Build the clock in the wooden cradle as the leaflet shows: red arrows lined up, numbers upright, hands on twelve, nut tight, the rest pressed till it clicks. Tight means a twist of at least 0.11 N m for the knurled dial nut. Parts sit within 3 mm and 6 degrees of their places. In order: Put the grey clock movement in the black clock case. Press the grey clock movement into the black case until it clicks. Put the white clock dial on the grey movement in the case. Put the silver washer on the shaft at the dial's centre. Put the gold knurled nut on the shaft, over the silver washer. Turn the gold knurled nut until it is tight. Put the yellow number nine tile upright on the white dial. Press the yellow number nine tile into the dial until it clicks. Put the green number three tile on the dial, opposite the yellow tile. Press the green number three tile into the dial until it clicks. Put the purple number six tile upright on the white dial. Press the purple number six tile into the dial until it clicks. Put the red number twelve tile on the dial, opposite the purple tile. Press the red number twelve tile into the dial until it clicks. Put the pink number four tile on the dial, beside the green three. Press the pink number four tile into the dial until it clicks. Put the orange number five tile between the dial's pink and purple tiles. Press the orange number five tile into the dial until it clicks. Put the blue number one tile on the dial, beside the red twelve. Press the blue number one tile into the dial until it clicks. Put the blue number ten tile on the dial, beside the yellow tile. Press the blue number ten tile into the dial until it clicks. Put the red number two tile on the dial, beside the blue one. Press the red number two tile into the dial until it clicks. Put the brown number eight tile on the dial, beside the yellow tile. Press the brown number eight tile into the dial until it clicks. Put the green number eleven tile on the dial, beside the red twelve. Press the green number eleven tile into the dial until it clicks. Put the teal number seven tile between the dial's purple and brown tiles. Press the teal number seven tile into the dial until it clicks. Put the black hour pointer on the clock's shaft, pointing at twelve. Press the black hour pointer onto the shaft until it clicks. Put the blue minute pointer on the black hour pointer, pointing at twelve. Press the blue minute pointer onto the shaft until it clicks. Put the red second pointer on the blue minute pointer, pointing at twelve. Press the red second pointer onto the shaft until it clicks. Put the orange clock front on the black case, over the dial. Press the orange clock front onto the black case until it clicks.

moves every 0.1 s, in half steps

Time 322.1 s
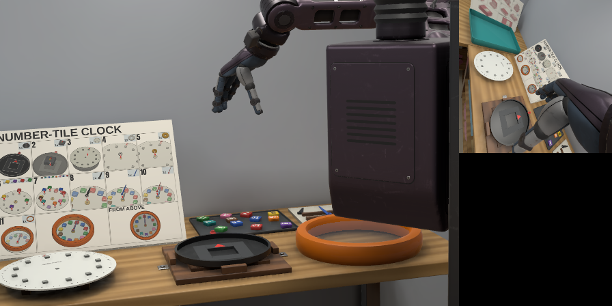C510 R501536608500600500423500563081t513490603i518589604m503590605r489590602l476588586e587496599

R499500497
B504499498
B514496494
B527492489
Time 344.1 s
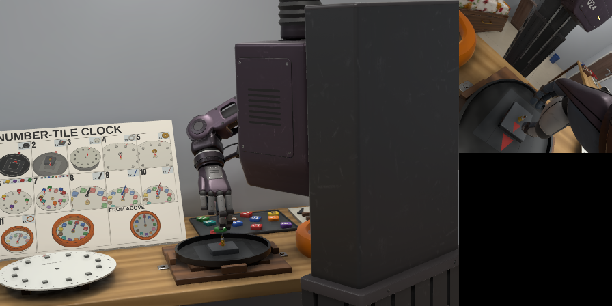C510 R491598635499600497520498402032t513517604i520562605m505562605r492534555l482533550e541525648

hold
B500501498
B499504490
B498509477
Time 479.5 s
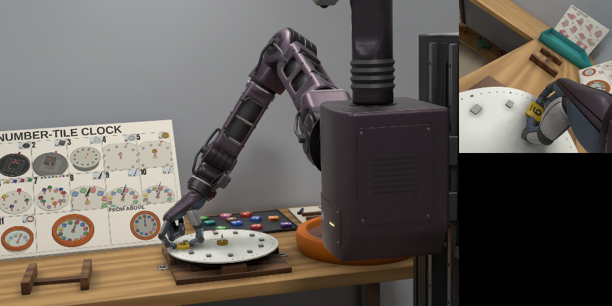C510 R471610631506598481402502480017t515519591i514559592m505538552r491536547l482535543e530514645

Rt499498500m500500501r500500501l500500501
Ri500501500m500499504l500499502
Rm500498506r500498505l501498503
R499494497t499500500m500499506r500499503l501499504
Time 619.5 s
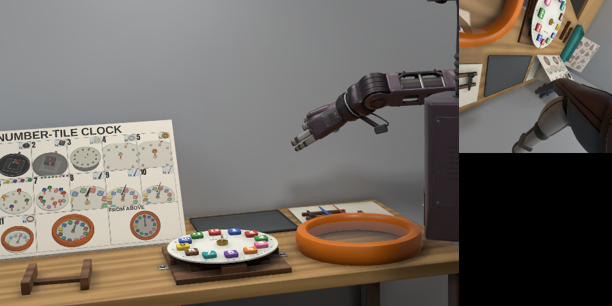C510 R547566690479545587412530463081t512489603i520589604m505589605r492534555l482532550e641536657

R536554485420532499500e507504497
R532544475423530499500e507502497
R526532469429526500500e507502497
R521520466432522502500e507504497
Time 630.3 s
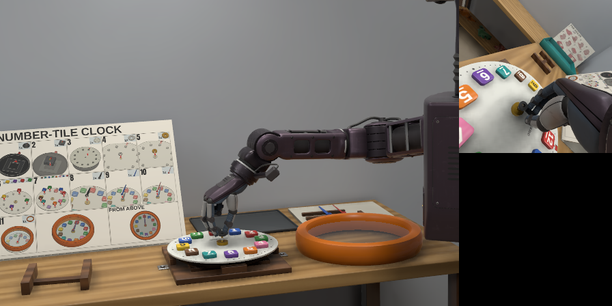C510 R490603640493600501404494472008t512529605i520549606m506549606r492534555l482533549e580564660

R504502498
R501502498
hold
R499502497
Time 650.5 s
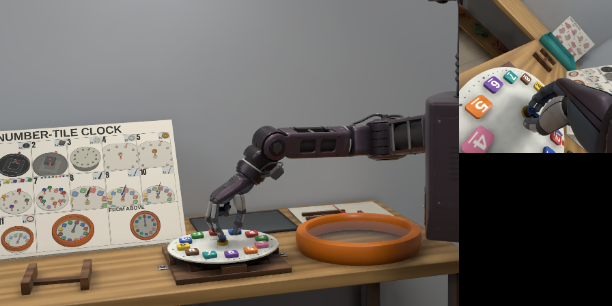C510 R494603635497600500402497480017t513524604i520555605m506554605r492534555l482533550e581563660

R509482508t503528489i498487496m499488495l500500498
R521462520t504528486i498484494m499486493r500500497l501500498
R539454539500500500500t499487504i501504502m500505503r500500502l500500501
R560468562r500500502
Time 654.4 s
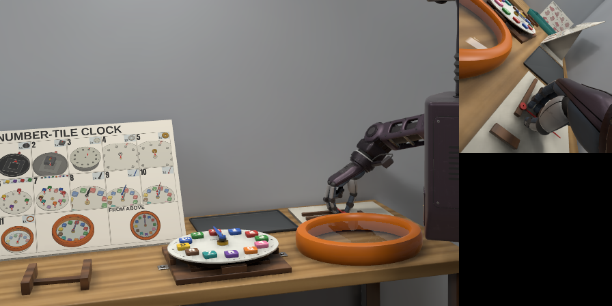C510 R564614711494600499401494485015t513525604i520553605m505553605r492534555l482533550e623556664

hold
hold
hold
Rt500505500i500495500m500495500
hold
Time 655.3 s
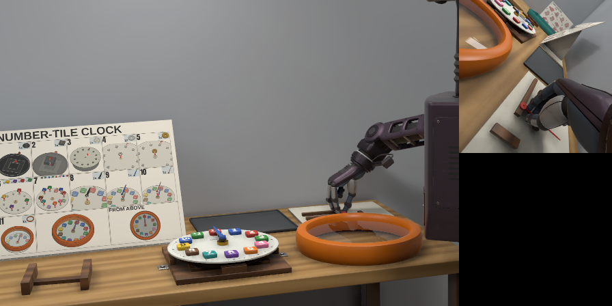C510 R564614711493600499401493485001t513531605i520545606m506545606r492534555l482533550e623556664

R499496497t500501499i500499499m500499499
R499490497t500501499
R499486497r500500499
R499486497l501500499
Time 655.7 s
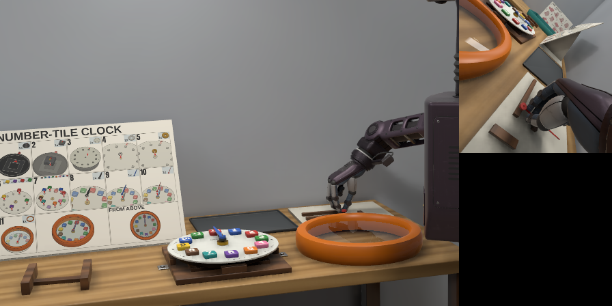C510 R564613711493600499401493485001t513531604i520545605m506544605r492534555l482533550e623555664

R498490499
R498494499
hold
R499498497
hold
R499496497
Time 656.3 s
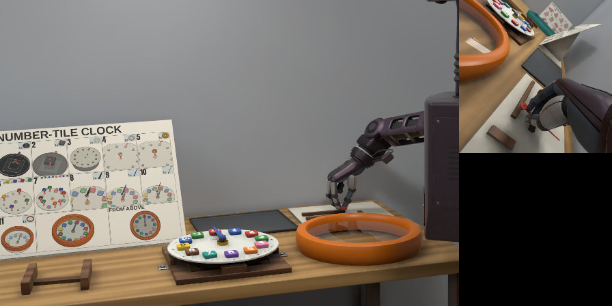C510 R564611711493600499401493485001t513531604i520545605m506545605r492534554l483533549e623555664

R496488495
R492474490
R484452480
R473436469
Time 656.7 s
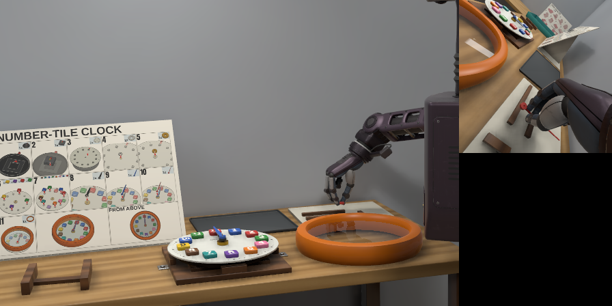C510 R562606710493600499401493485001t513531604i520545605m506545605r492534554l483533549e625553663

R453436451500498500500
R437446439
R428468431
R424486426500498500500
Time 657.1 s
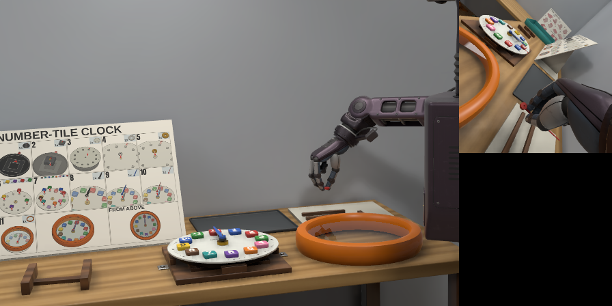C510 R550595699494600499402494484001t513531604i520545605m506545605r492534554l483533549e626550663

R422496421
R423498423
R421498422499498502500
R421498422
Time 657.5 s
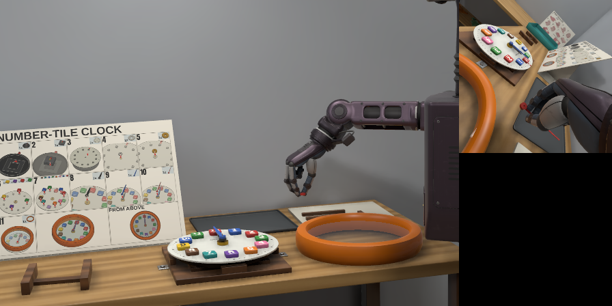C510 R534595683494600499402494483001t513531604i520545605m506545605r492534554l483533549e620553664

R424500422e454512506
R423500423500498500500e443516504
R421498422e437516503
R423500423e434522499
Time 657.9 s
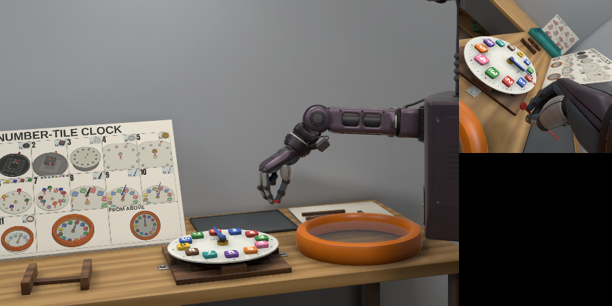C510 R518595667494600499402494482001t513531604i520545605m506545605r492534554l483533549e609557665

R422500421e429520496
R424500422499498502500e427520492
R422500421e425516488
R425504424502498501500
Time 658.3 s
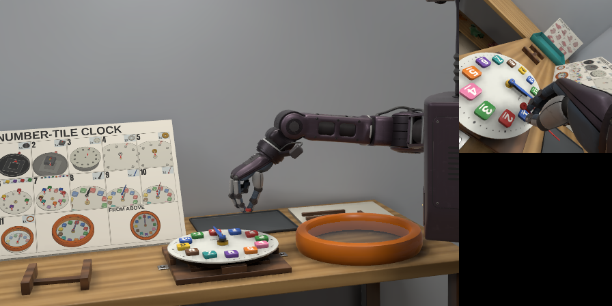C510 R504595654493600498402493481001t513531604i520545605m506545605r492534554l483533549e593561664

R434510432502498501500
R445518444
R466520464
R486520482
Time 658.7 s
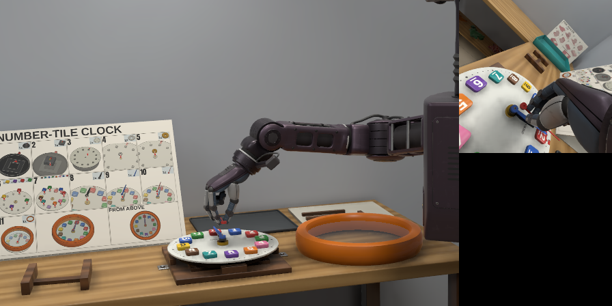C510 R490598640493600499402493480001t513531604i520545605m506545605r492534554l483533549e581564660

R497514493
hold
R501500498
hold
hold
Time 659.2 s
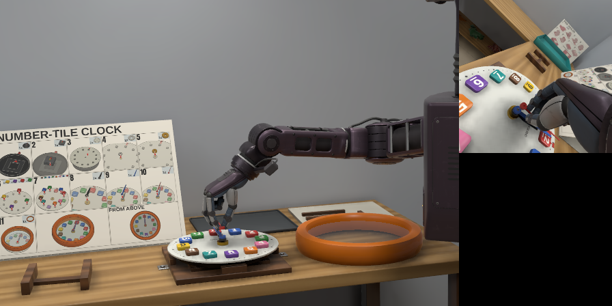C510 R490600640493600499402493480001t513531604i520545605m506545605r492534554l483533549e580565660

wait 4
R502498497503498499500
R502500497506496499500
R501502494510492499500
R501504494513490499500
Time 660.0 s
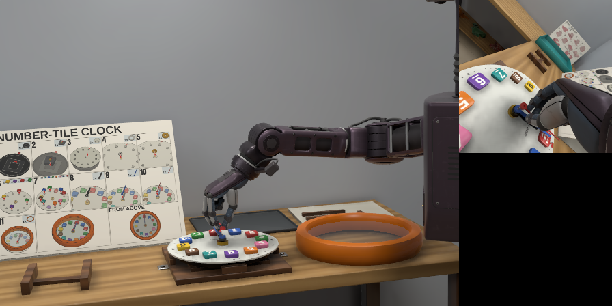C510 R490601640493600502403494477001t513531604i520545605m506545605r492534554l483533549e580565659

R501504494513492499500
hold
R500502496504498500500
R499504497
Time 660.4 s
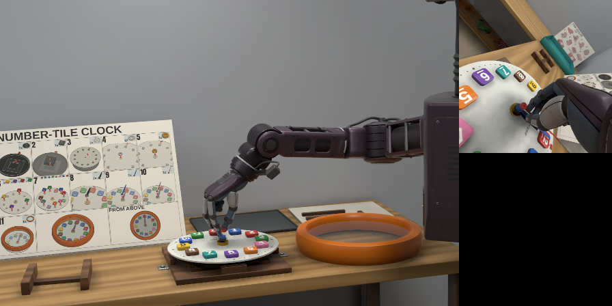C510 R490602639494599508404496473001t513531604i520545605m506545605r492534554l483533549e579564659

hold
R498502499
hold
R499502497
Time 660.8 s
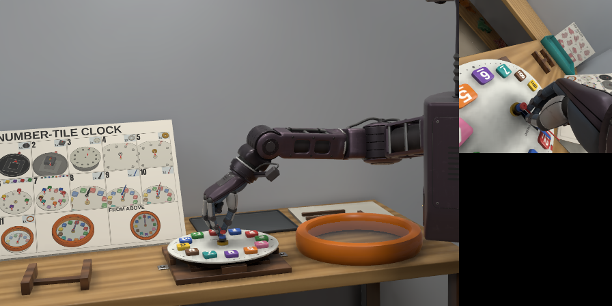C510 R490602639494599508404496472001t513531604i520545605m506545605r492534554l483533549e579565659

R499502497
hold
hold
R501500498
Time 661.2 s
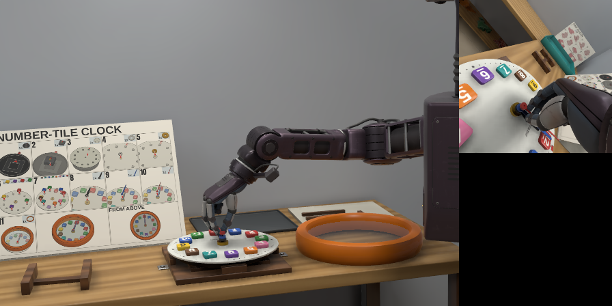C510 R490603639494599508404496472001t513531604i520545605m506545605r492534554l483533549e579565659

R501502498
hold
hold
hold
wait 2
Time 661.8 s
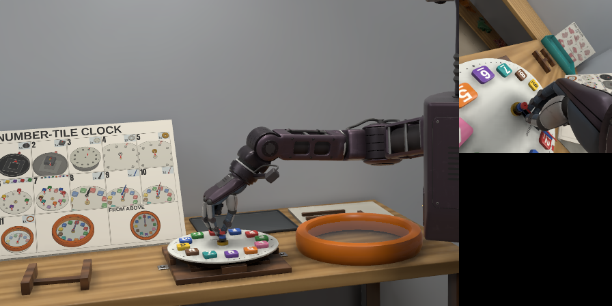C510 R490603639494599508404496472001t513531604i520545605m506545605r492534554l483533549e579565659

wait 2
R499500497
hold
R501500498
hold
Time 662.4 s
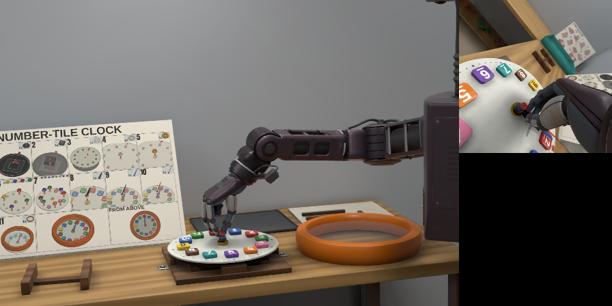C510 R490603639494599508404496472001t513531604i520545605m506545605r492534554l483533549e579565659

hold
hold
Rt500501500
Rt501500500
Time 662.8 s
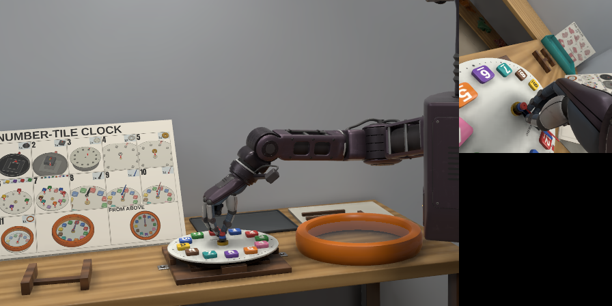C510 R490603639494599508404496472001t513531604i520545605m506545605r492534554l483533549e579565659

Rt500498500i500502500m500502500
Rt500496500i500505500m500505500
Rt500492500i500509500m500510500
Rt500494500m500509500r500500501l500500501
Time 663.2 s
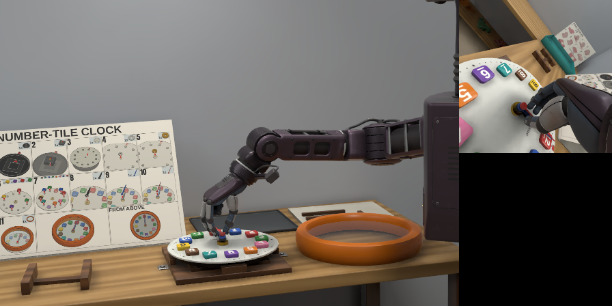C510 R490603639494599508404496472010t513527604i520550605m506549605r492534554l483533549e579565659

hold
Ri500502500
R499490497495504497500
R498478499485512490500
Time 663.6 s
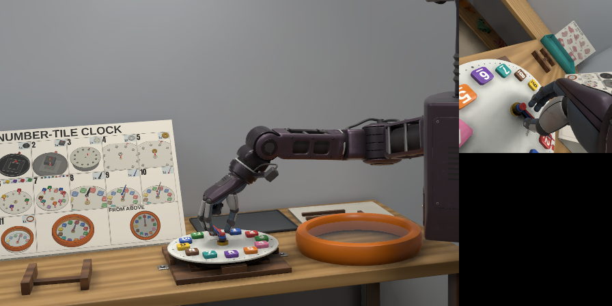C510 R490602639495600506403497475019t513524604i520554605m506555605r492534555l482533550e579565659

R505474496484514488500
R517482492
R524492489
R524500489
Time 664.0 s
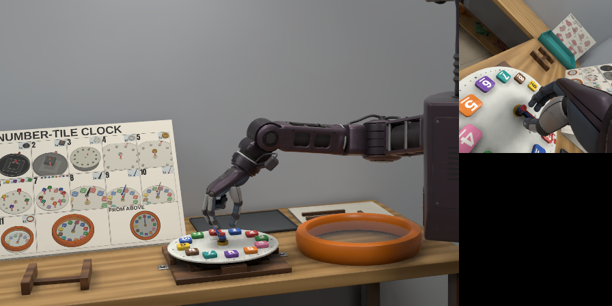C510 R493599638500600500402500480019t513523604i520555605m506555605r492534555l482533550e579563659

R517502492
hold
hold
hold
hold
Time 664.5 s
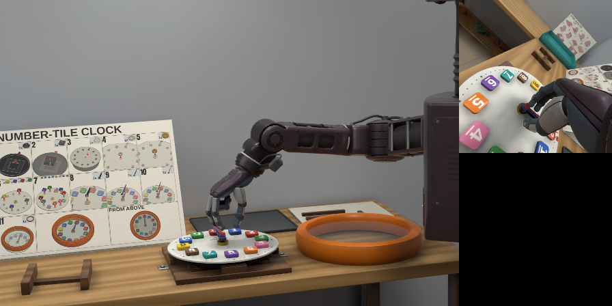C510 R494600637500600500402500480019t513523604i520555605m506555605r492534555l482533550e581564660

R499504497
R499508497
R499514497
R501516498
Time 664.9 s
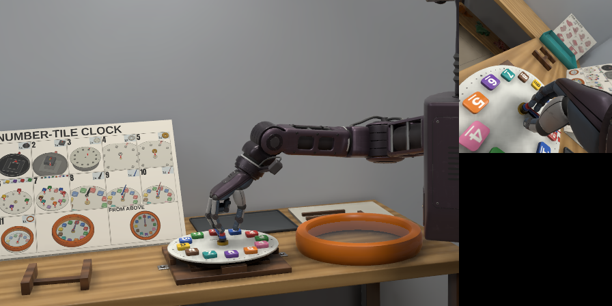C510 R494601637500600500402500479019t513523604i520554605m506555605r492534555l482533550e581564660

R504520498
R503524499i500502501
R503524499499498497500
hold
